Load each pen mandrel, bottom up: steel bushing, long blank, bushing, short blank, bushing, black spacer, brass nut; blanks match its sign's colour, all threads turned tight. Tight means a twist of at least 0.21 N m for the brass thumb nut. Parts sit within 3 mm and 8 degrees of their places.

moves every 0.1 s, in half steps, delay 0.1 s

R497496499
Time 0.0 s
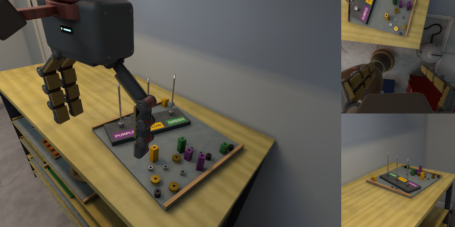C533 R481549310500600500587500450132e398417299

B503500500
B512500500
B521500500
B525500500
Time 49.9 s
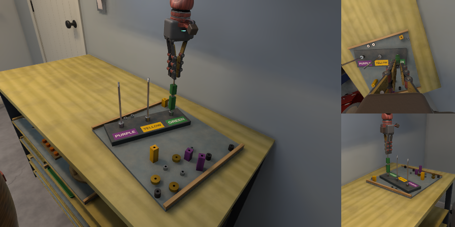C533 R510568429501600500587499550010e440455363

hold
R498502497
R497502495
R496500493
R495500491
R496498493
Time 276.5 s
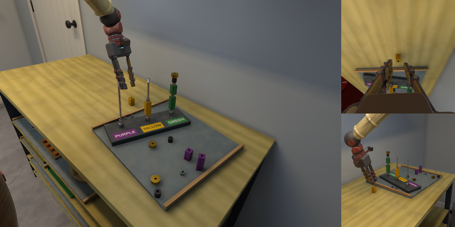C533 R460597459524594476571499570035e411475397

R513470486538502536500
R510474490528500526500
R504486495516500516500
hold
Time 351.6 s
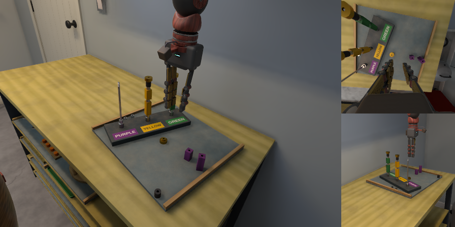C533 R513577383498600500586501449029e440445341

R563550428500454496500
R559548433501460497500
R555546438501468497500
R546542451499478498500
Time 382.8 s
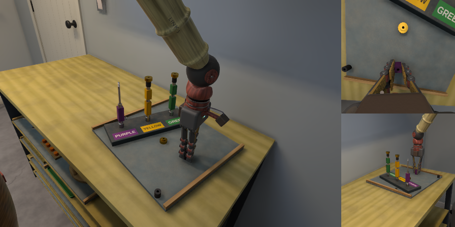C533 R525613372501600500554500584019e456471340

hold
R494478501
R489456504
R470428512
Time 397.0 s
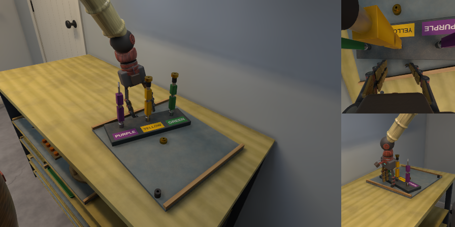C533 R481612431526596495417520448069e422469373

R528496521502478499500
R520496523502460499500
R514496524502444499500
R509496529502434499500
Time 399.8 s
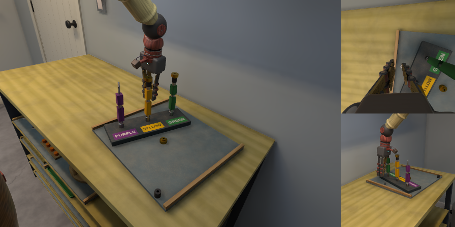C533 R487599441496599514583511445022e434466369

R496496489494424497500
R497502490493424495500
R497510490494424494500
R495512491496424493500
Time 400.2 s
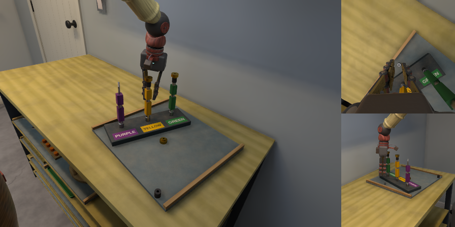C533 R487599439494600506600507494022e435468371

R495510491497424495500
R494512490496424493500
R496516489498422492500
R496520489499428494500
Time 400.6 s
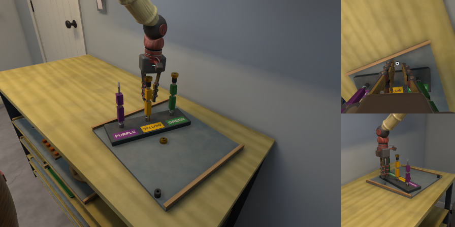C533 R486602438496600501589503546022e435470373

R496520489500450496500
R496518489501476497500
R497510490
hold
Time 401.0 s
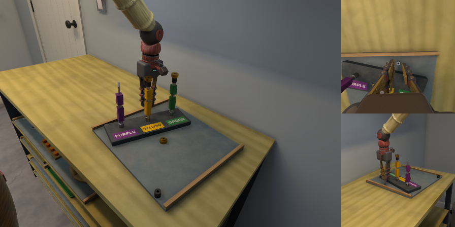C533 R486607436499600500571501571022e434471373

R499496498500500500500
hold
hold
hold
R499508498502500499500
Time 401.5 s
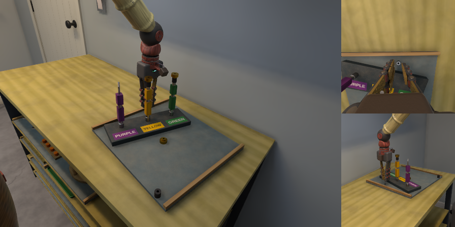C533 R486607436499600500571501571022e434471373

R500520500
R499530498502500499500
R500528500502500499486
R499520498
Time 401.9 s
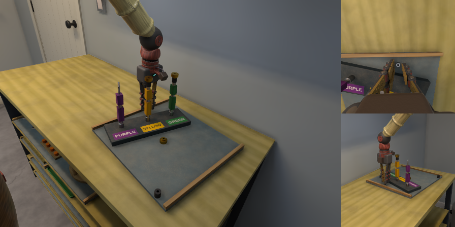C533 R486612436499600500570500571022e435474374

R499510498
hold
R499498498
hold
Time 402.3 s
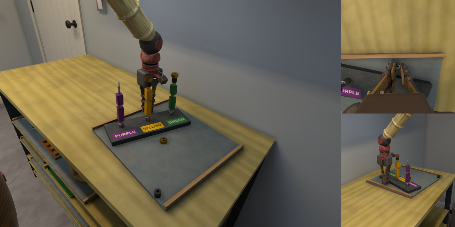C533 R486614436500600501570500571012e436476375

R499498498
R499498498499500498497
R499498498499500498497
R499498498500500500497
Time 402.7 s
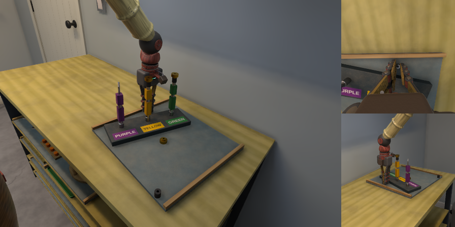C533 R486615436500600500570500571011e436476375

R499498498501500502497
R498498497500500500497
R498498497500500500497
R498494497500500500497
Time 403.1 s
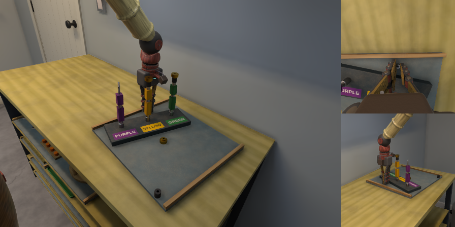C533 R486615436500600500570500571011e436476375

R497474495500500500497
R495448491502500499497
R488416482502502499505
R477398467500504500500
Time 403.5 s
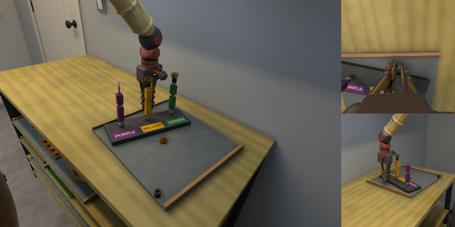C533 R486608435500600501571499571011e435472373

R472388458498510501500
R469388453498514501500
R468390451498518501500
R467392449498520501500
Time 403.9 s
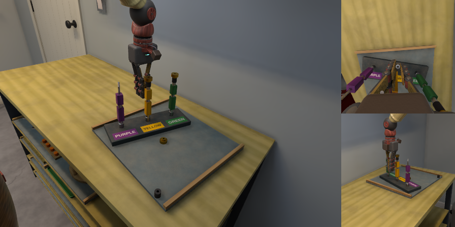C533 R480587427501600502576498565011e427455364

R466396448498520501500
R466402448498518501500
R461420442497516502500
R457444435497514502500
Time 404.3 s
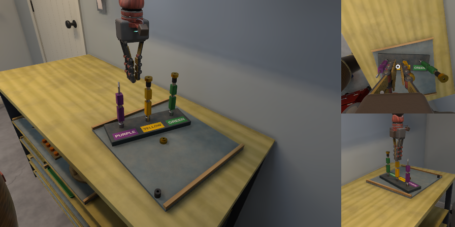C533 R474567416501600502584498555011e417440351

R457472435498510501500
R463492442
R473502460498502501500
R485502476
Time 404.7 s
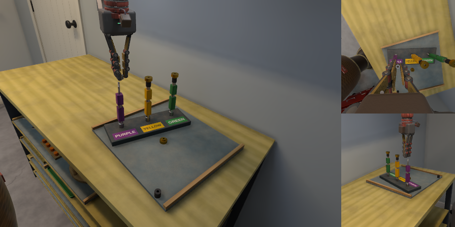C533 R466563404501600501586498550011e409432341

R494500490
hold
hold
hold
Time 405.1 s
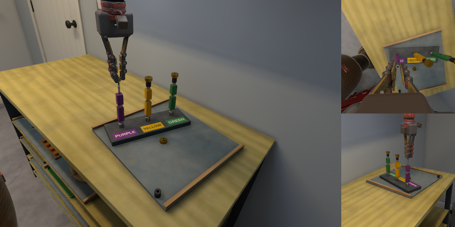C533 R465564402501600500587499550011e408431340

hold
R498500497
R499502498
R499506498
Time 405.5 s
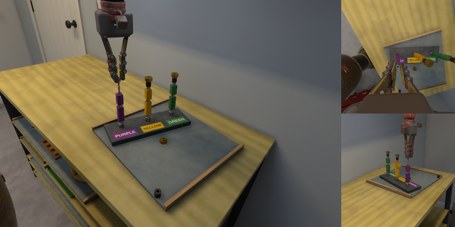C533 R465564402501600500587499550011e408431340

R499506498
R498508497
R499506498
R499508498
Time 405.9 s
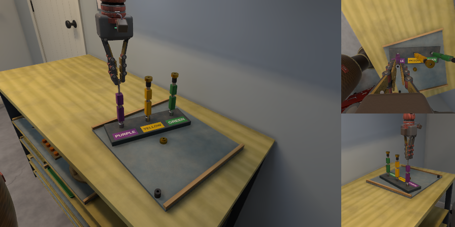C533 R465566402501600500587499550011e409432341

R499508498
R498508497
R498506497
R498506497
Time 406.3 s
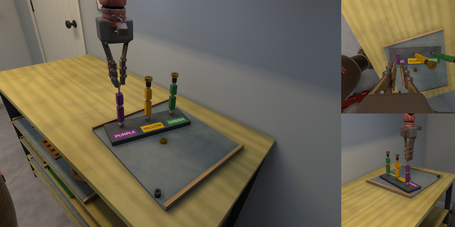C533 R465568402501600500587499550011e410432341

R499506498
R499504498
hold
hold
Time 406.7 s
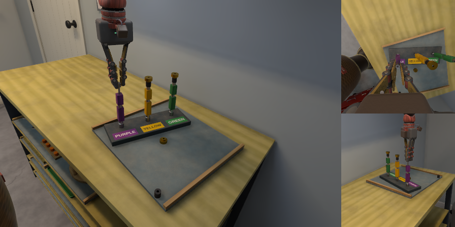C533 R465569402501600500587499550011e410433342

R500502500
hold
R501500502
Re500520500
R502494499
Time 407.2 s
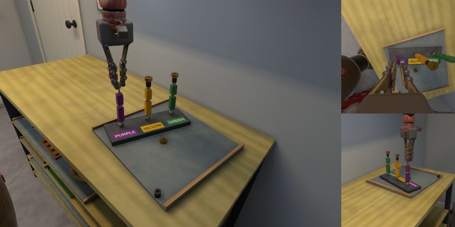C533 R465569402501600500587499550011e410433342

hold
Re503512501
hold
hold
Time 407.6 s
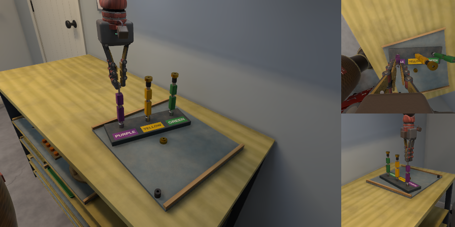C533 R465569402501600500587499550011e410434342

hold
R499506498
R498518497
R498524497
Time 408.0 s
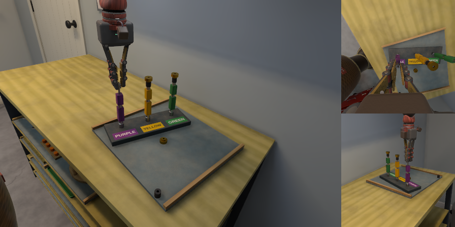C533 R465570402501600500587499550011e410435342

R498520497
R498514497
R498510497501500502511
hold
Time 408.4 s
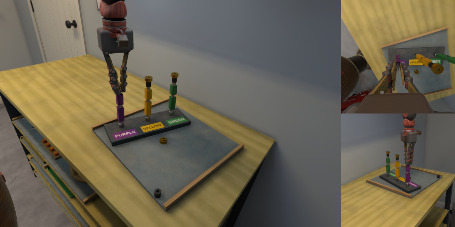C533 R465575402501600500587499550011e411436343

R498500497500500500500
hold
hold
hold
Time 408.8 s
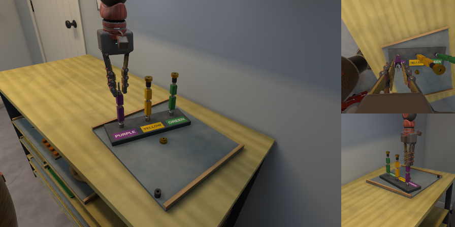C533 R464575402500600500587500550022e412437343

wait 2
R510494481
R520490462
R534490438
R543496421500500500505
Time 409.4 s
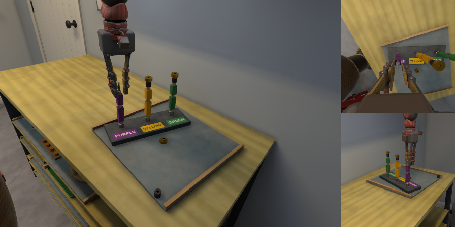C533 R466575399500600500587500550022e412436342

R550514408
R554532404
R553544402
R552548405
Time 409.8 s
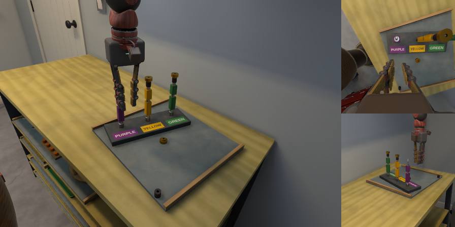C533 R476578382500600501587500550026e417436335

R551550403
R551548403
R551548403
R551548406
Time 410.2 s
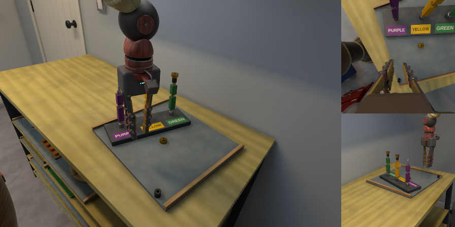C533 R488588363500600501587500550027e426441330

R550548408499500498500
R545546413
R538542429
R527540446
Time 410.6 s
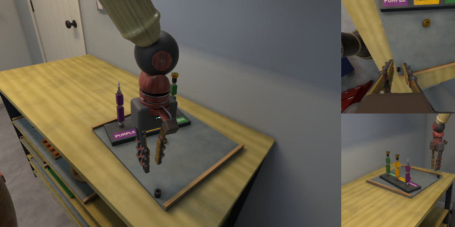C533 R498598344499600501587500550027e436447323

R517532468
R507522484
R500510496
hold
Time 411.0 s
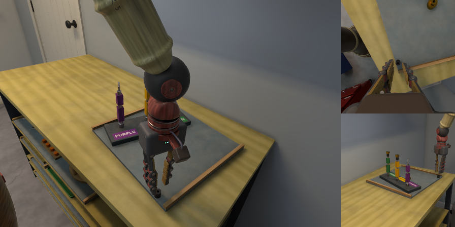C533 R503605337500600501587500550027e442452320

hold
hold
hold
hold
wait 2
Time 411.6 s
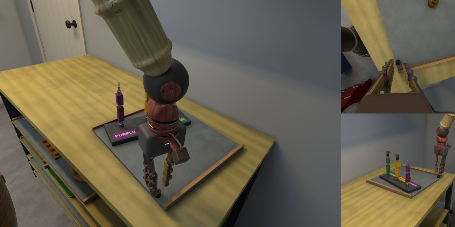C533 R503606336500600500587500550027e443453320

R497496502
hold
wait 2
R497510499
R497524499
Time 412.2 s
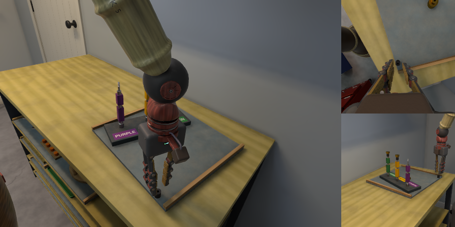C533 R503606337500600500587500550027e442453321

R497534499
R497532499500500500484
R497524499
R496514497
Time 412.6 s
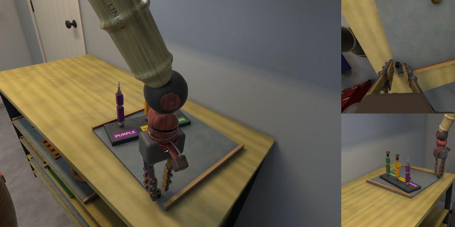C533 R503612337500600500587500550027e446457321

R497504499
R497498499
hold
hold
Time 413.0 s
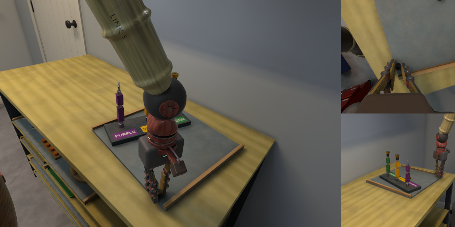C533 R503615337500600500587500550016e447458322

hold
hold
R494472506
R490446515
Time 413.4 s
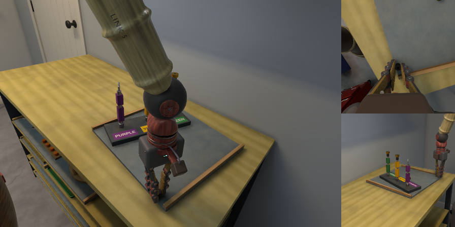C533 R503614337500600500587500550015e447458322

R479422537
R462416555
R454416574500500500500
R451422580
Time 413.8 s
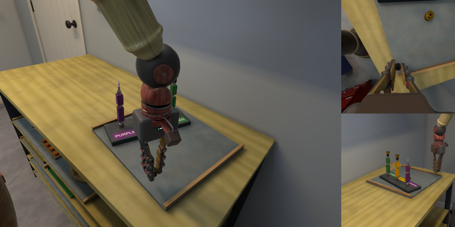C533 R498600345501600500587499550015e438449324

R451424584
R452424582
R450424583
R450424583
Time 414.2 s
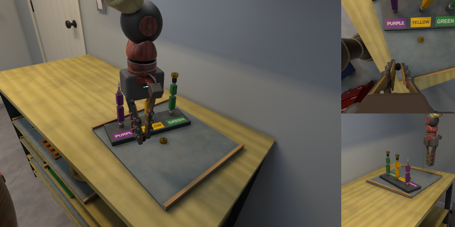C533 R488585362501600500587499550015e426440328

R450424583
R450424583
R450430583
R452438582
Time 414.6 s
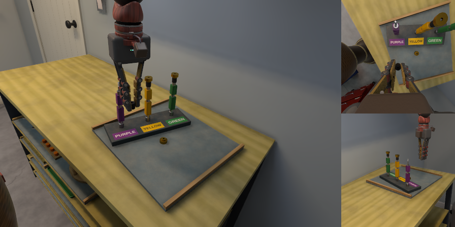C533 R478570378501600500587499550015e415433331

R451456580
R452472579
R459488571
R465500556
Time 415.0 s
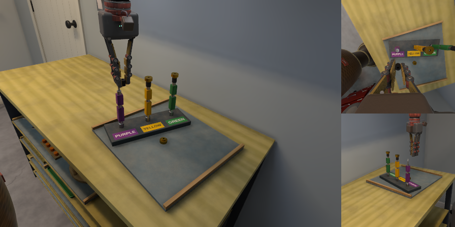C533 R469562395501600500587499550015e409430335

R475504537
R485502522
R493500508
R498498501500500500500
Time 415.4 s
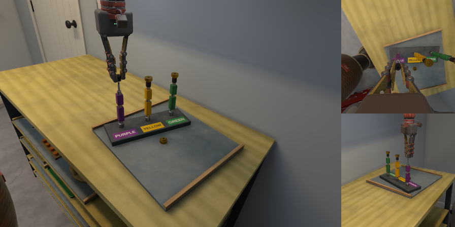C533 R464563402501600500587499550015e408431339

R501498497
Re498512501
hold
hold
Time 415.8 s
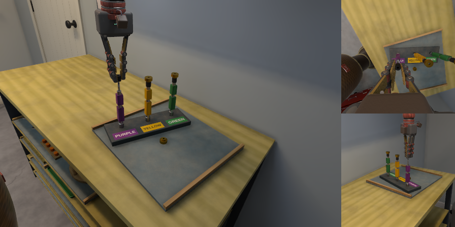C533 R464563402500600500587500550015e408432339

hold
hold
hold
R501496497
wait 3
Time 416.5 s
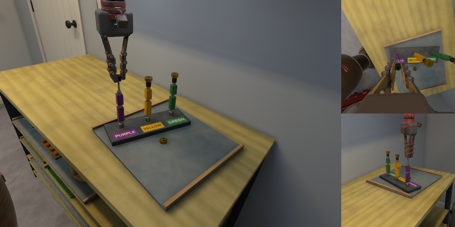C533 R465563402501600500587500550015e408432339

R499500498
R500502500
R500504500501500502500
R499506498
R500508496
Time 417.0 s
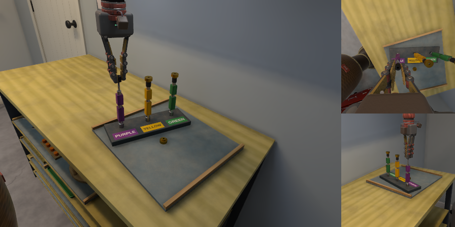C533 R465564402500600500587500550015e408432340

R498508497
R499508498
R499508498
R499508498
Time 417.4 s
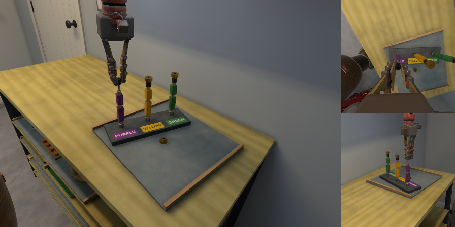C533 R465566402500600500587500550015e409433340

R499506498
R498506497
R501506497
R500506496
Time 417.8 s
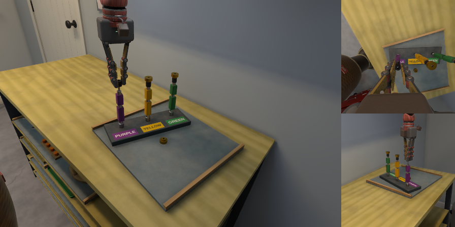C533 R465568402500600500587500550015e410434341

R499502498
hold
hold
R500502500
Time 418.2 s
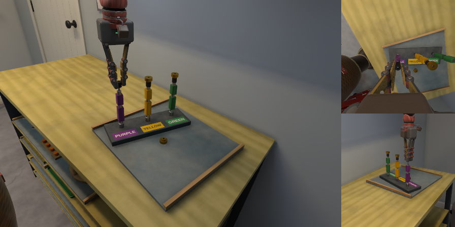C533 R465569402500600500587500550015e410434341

hold
R501502502
hold
hold
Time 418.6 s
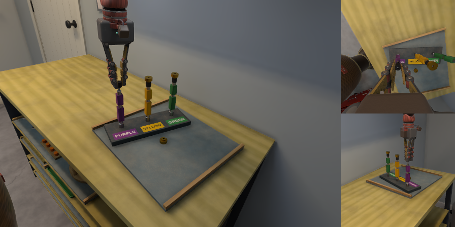C533 R465569402500600500587500550015e410435342

R499502498
R498502497
hold
R499502494
R498502492
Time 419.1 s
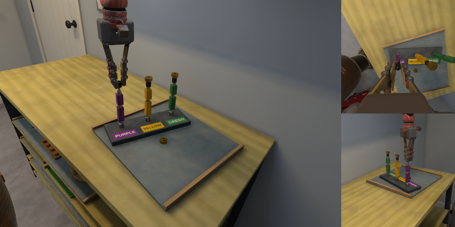C533 R465569403500600500587500550015e410434342

hold
hold
R497502495
R496502497
R495502498
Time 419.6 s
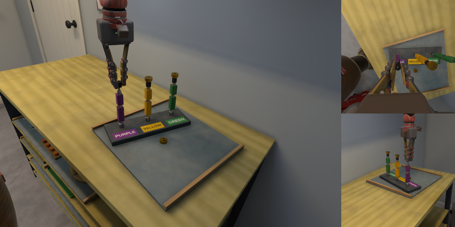C533 R465569402500600501587500550015e410434341

hold
R496502500
hold
R497496502
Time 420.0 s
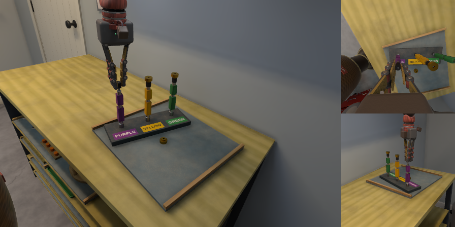C533 R464569402500600500587500550015e410434342

hold
hold
R499504498
R501510497
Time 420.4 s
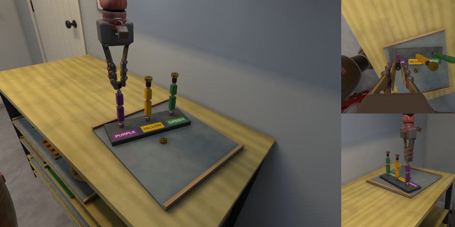C533 R464569403500600500587500550015e410435342

R501514497
R501508497500500500511
R501504497
hold
